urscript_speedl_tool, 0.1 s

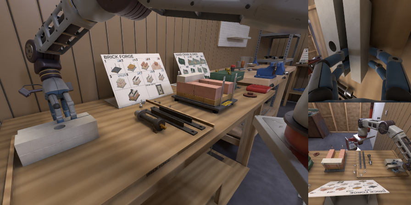R -298 219 429, 33 87 -36, -60 49 63, 46, tips 18 -31 146, 18 30 146, -18 30 147, -18 -31 147. Base. Camera 1096, 0 34 94, 100 1 0

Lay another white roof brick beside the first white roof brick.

speedl(in_tool([-0.004, 0.017, -0.009, -0.11, -0.04, 0.02]), a=5)
rq_move(163)
set_thumb([0.000, 0.000, 0.000])
set_index([0.000, 0.000, 0.000])
set_middle([0.000, 0.000, 0.000])
set_ring([0.000, 0.000, 0.000])
set_base([0.000, 0.000, 0.00])
